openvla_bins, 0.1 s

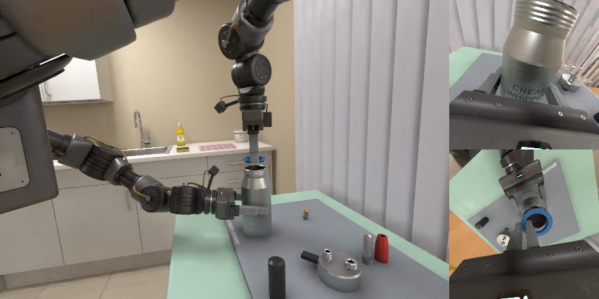R 76 21 563, 6 99 16, 14 -17 98, 10. L 97 150 609, 100 6 3, 2 15 -99, 79. Base. Camera 339, -6 -99 -16

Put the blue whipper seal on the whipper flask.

128 130 128 128 128 127 17 128 128 128 128 128 128 161 128 128 128
